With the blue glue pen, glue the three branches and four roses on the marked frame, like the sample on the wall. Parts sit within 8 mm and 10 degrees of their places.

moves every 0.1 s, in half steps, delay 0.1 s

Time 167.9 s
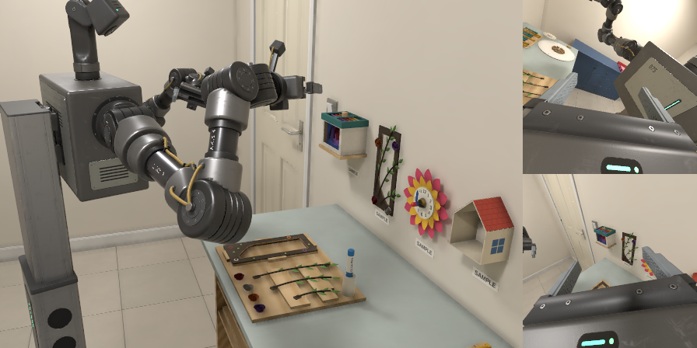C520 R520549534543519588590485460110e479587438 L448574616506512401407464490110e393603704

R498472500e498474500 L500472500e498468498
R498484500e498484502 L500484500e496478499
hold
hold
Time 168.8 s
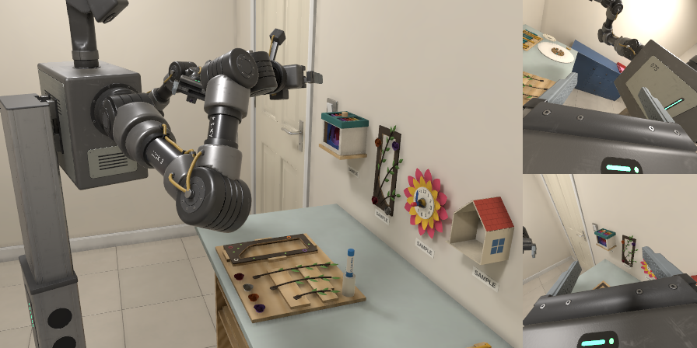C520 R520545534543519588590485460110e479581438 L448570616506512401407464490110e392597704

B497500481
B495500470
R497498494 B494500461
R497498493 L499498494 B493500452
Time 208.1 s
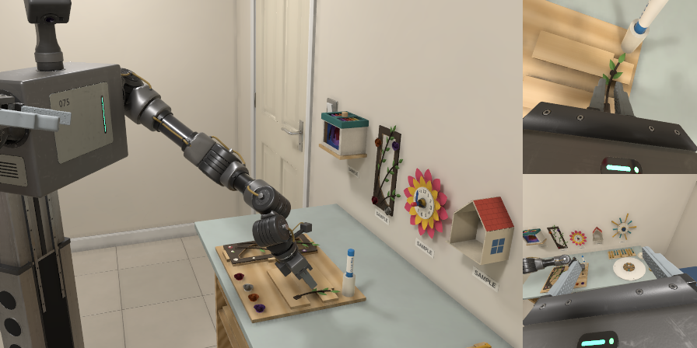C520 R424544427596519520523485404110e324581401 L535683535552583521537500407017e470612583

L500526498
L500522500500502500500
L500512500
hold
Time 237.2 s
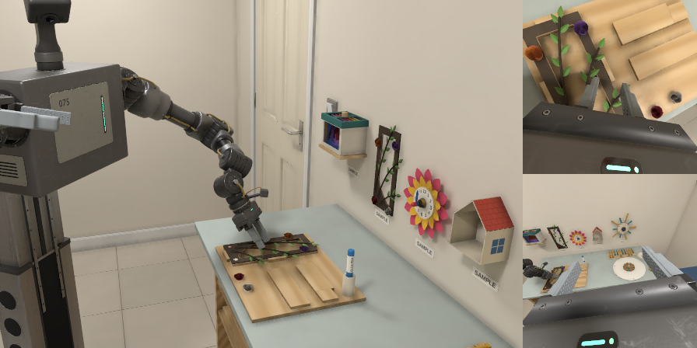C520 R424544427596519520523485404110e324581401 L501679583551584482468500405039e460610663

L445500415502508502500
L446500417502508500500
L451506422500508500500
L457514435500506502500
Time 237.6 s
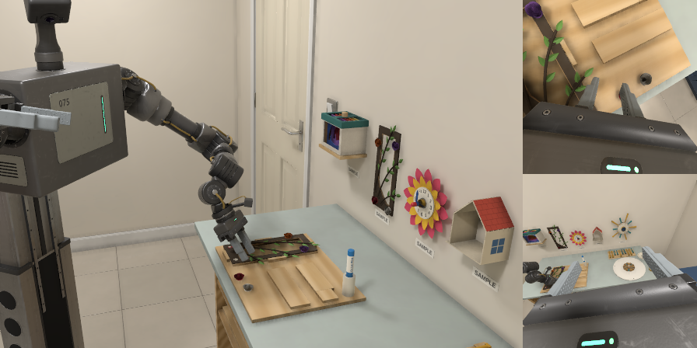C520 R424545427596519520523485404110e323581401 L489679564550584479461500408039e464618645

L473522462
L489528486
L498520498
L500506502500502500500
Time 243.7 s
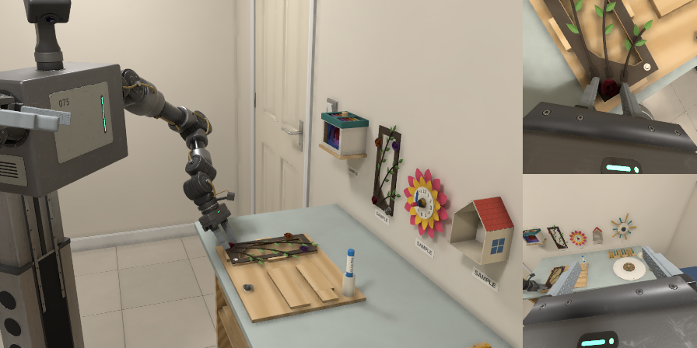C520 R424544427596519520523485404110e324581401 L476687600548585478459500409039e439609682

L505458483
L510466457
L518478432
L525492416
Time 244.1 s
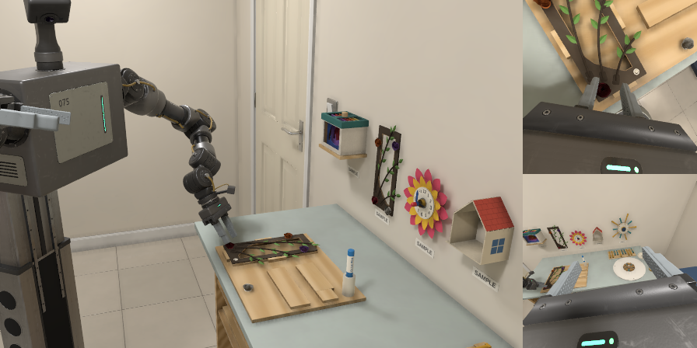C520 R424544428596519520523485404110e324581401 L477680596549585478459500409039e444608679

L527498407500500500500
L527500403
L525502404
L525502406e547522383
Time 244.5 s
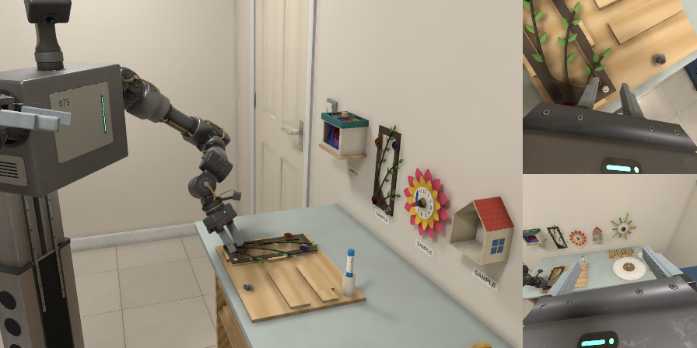C520 R424545427596519520523485404110e324581401 L482679576549584478459499409039e458616658

L525500406
L527500405
L524504410
L520508421
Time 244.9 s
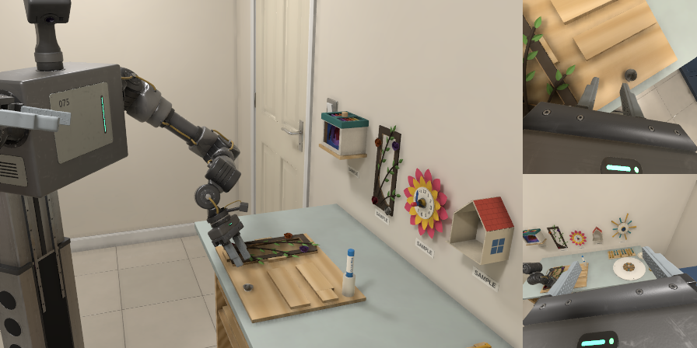C520 R424545427596519520523485404110e323581401 L488679556549585478459500409039e467620633

L514516444500500498500
L507524474
L503522493
L500512502
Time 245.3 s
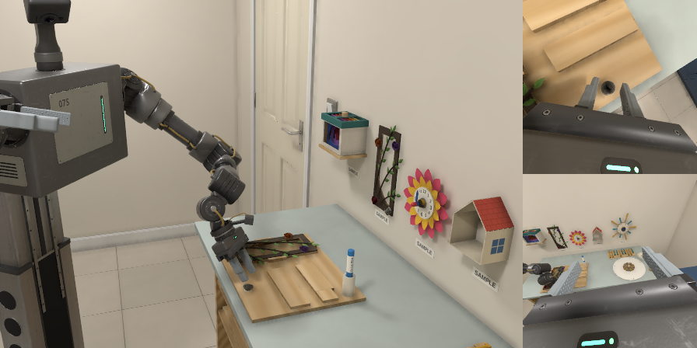C520 R424545427596519520523485404110e323581401 L492682543549584478459500409039e468622623

hold
hold
hold
L498512500
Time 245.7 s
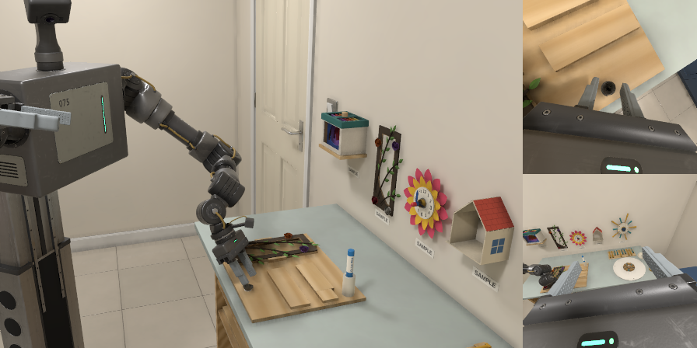C520 R424544427596519520523485404110e324581401 L492684543549584478459500409039e468622623

L498526500
L500528500
L500524500
L498514500
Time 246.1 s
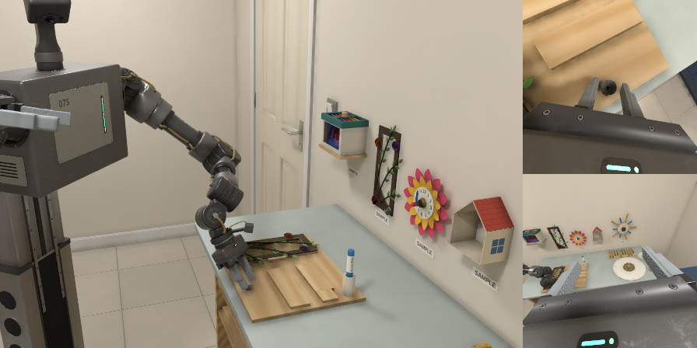C520 R424544427596519520523485404110e323581401 L492688543549584478459500409039e468622624

hold
hold
hold
L500500500500502500493
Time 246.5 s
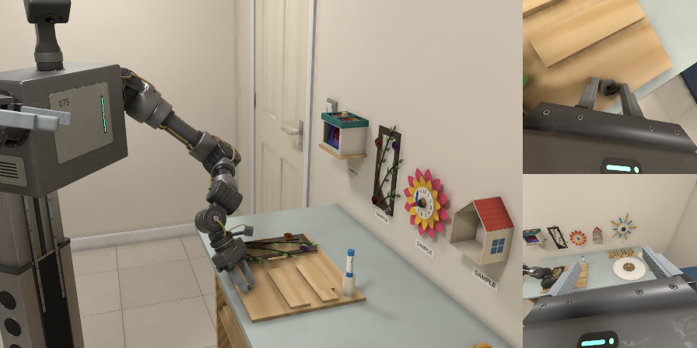C520 R424544427596519520523485404110e323581401 L491690543549584478459500409039e468622624

hold
hold
hold
hold
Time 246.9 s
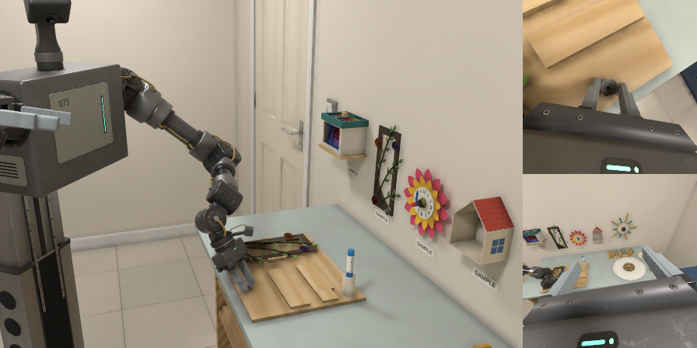C520 R424544427596519520523485404110e323581401 L491690543549584478458500409032e468622625

hold
L500500502500498500497
hold
L500500500
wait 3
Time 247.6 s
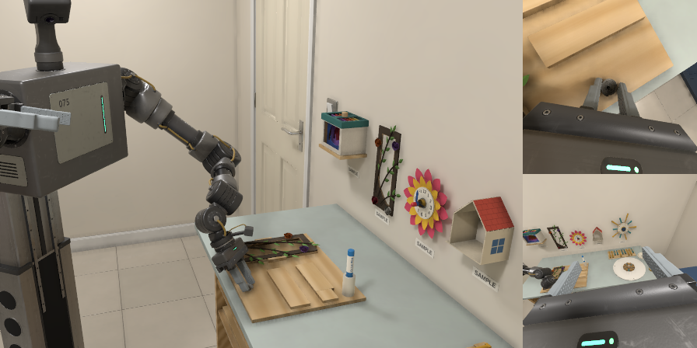C520 R424544427596519520523485404110e323581401 L491690543549584478459500409029e468622624

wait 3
L500474500
L499450504
L494450521
L488462543500498500500
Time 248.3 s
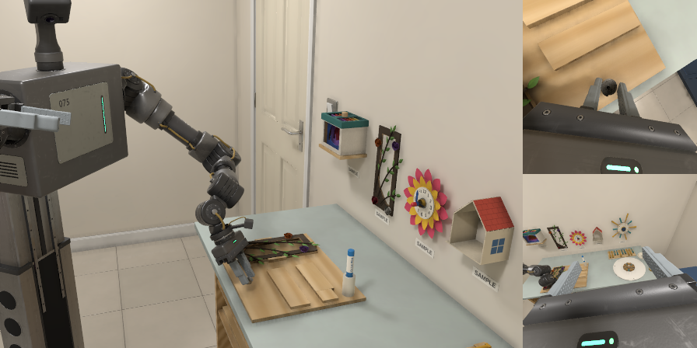C520 R424545427596519520523485404110e323581401 L491683544549584478459500409029e468622624

L481480571500496500500
L477494594500494500500
L475502604500494500500
L472502603502494500500
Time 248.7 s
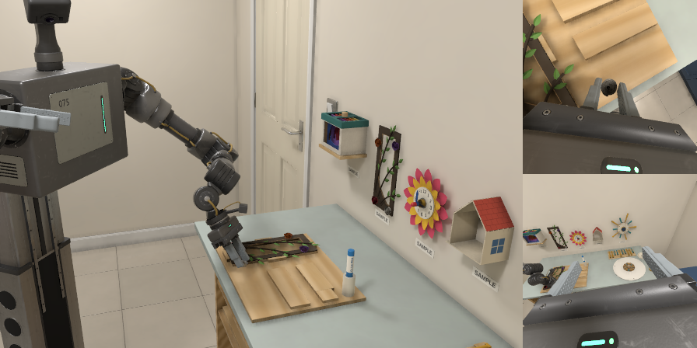C520 R424545427596519520523485404110e324581401 L487679560550584479462500408029e465622635

L475504592
L478510579500496502500
L485520550
L494528521
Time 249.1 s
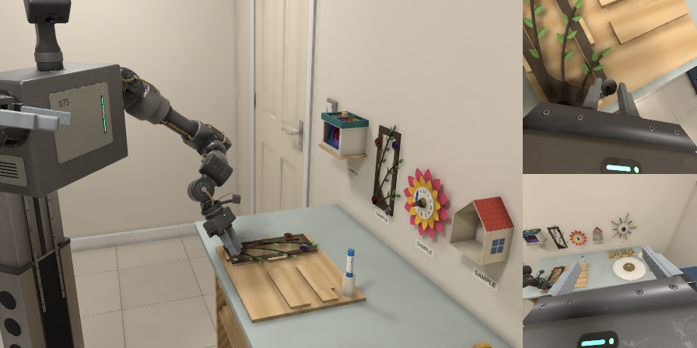C520 R424544427596519520523485404110e324581401 L481681579550584481465500406029e458618656

L501520506
hold
hold
hold
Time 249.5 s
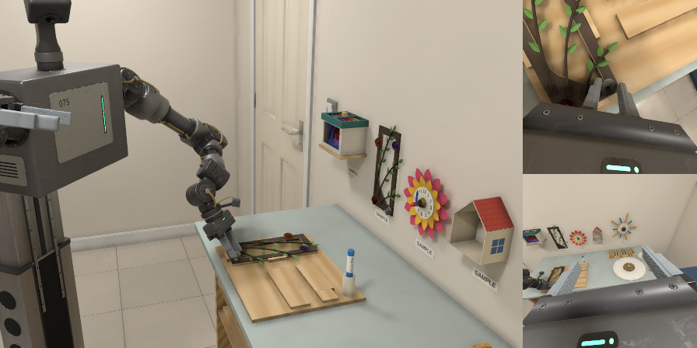C520 R424544427596519520523485404110e323581401 L481684580550585481465500406029e454618662

L498504500
L498510500
L498514500
L498512500500498498500
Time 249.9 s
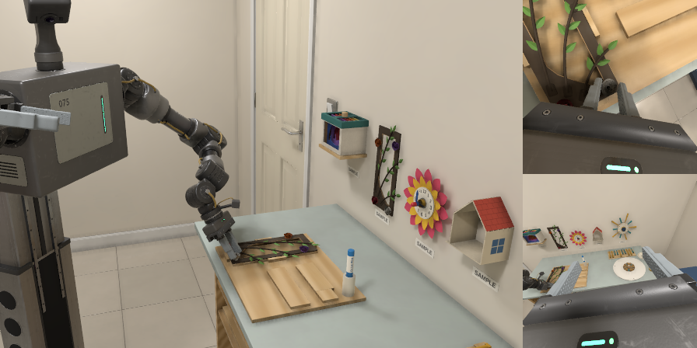C520 R424544427596519520523485404110e323581401 L481686580550584481465500406029e454618662

L500508500
L500502500500500500500
hold
hold
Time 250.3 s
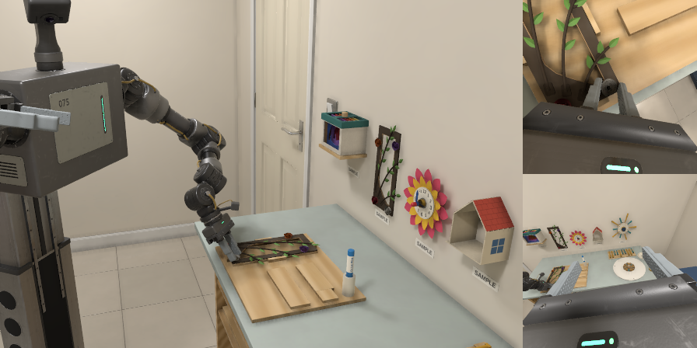C520 R424544427596519520523485404110e324581401 L481687580551584482466500406029e453618663

L500500500500500500512
hold
hold
hold
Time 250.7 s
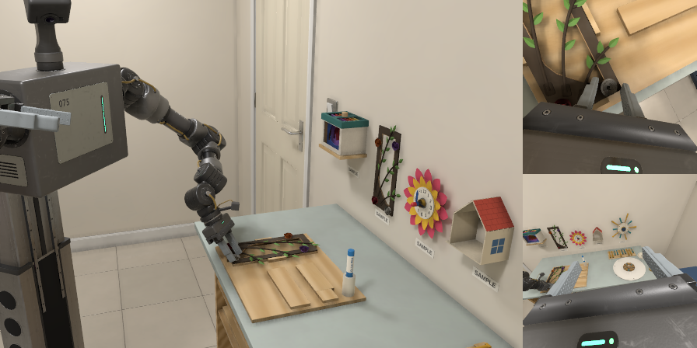C520 R424544427596519520523485404110e324581401 L481687580551584482466500406041e453618663

L500496498
L500474498
L500452498e536488473
L501452494e552480454
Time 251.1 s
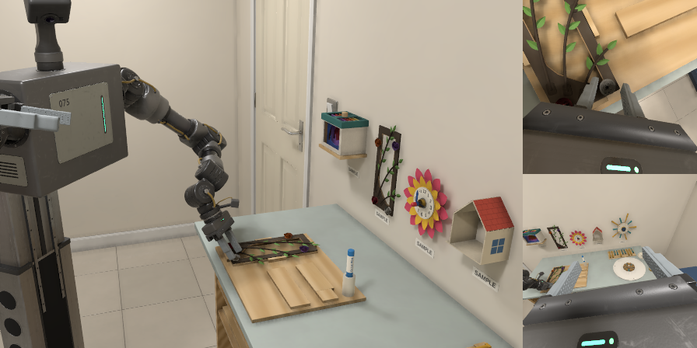C520 R424544428596519520523485404110e323581401 L480684580551584481465500406041e453618662

L506462491500498500500e554478441
L508470488500496500500e560472432
L505472483500496500500e581442422
L506470487502496500500e596404413
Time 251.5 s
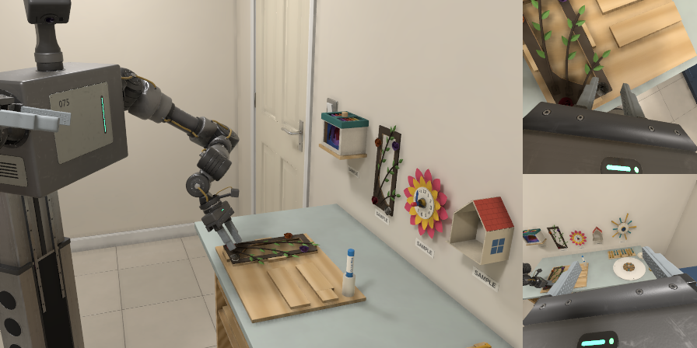C520 R424545427596519520523485404110e323581401 L481675577551584481467499406041e465613651

L509470492502496502500e583388413
L511464484502492502500e577382392
L516454468502488500500e567372357
L523442457502486500500e544368355
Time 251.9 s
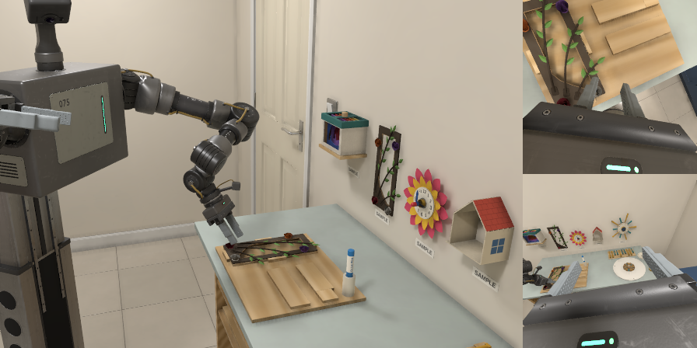C520 R424544428596519520523485404110e323581401 L483667573552584483471499404041e483591631

L525432447502484500500e521368362
L525424438502482498500e501366365
L525422436502482498500e483362379
L525424436502482500500e469364398
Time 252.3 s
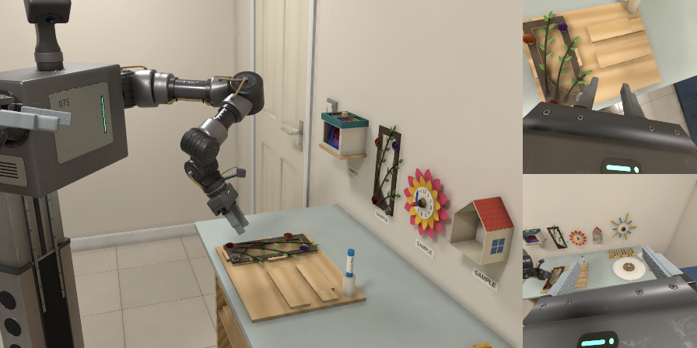C520 R424544427596519520523485404110e324581401 L488652561555583490482500402041e489563601

L519438450500486500500e466396429
L514456465500490500500e477438462
L509476482
L503492495
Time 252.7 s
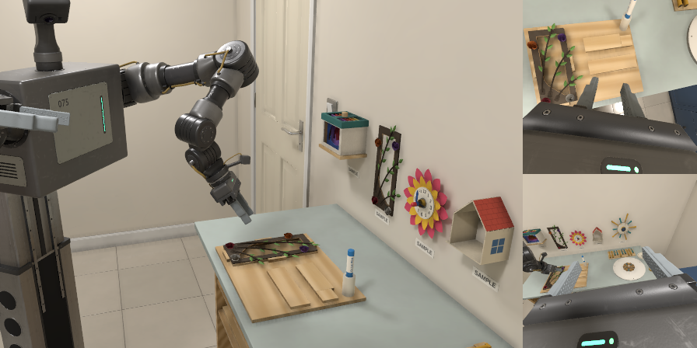C520 R424545427596519520523485404110e324581401 L492640551556583496492500400041e483541585

hold
hold
hold
hold
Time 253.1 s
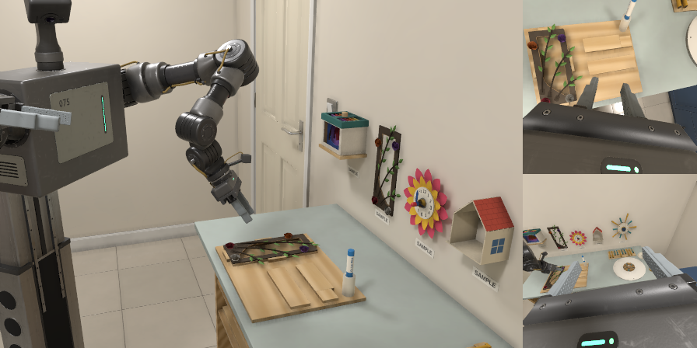C520 R424544427596519520523485404110e324581401 L492640551556583496492500400041e483540585

L500500500
hold
hold
hold
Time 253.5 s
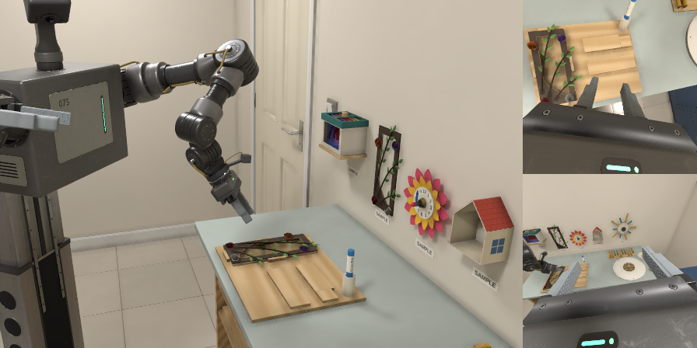C520 R424544427596519520523485404110e324581401 L492640551556583496492500400041e483540585

hold
hold
hold
hold
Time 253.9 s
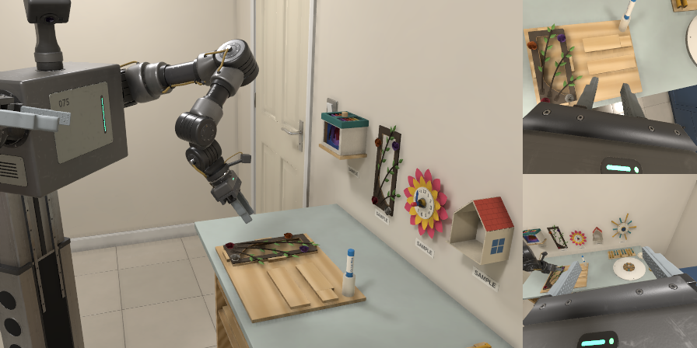C520 R424545427596519520523485404110e324581401 L492640551556583496492500400041e483540585

hold
hold
hold
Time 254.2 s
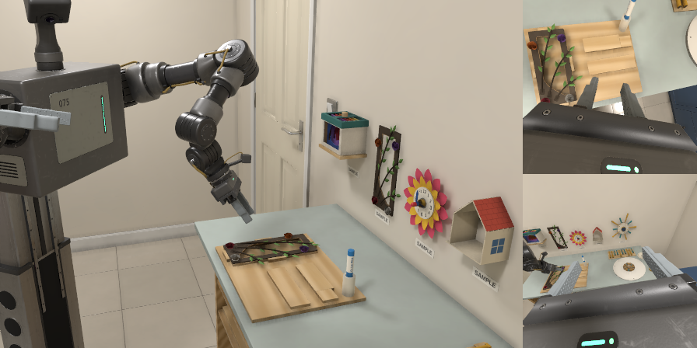C520 R424544427596519520523485404110e324581401 L492640551556583496492500400041e483540585

hold
hold
hold
hold
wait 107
done
